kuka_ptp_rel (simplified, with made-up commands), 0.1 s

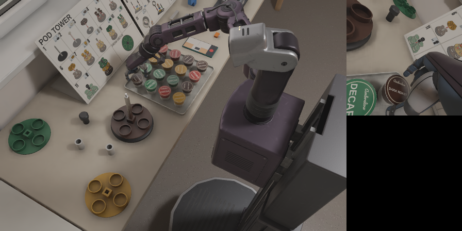R joints 83 55 -103 89 95 -35 -14, 549 -207 54, -1 0 -100, 73 68 0, 39, tips 12 4 105, 13 75 105, 5 37 62, -8 34 55, -18 32 50. Torso joints 599. Base. Camera 28 436 999, 27 -48 -83, -88 -48 0

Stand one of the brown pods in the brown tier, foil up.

PTP_REL {A1 -0.25, A2 -0.09, A3 0.02, A4 -0.16, A5 -0.03, A6 0.18, A7 -0.10}
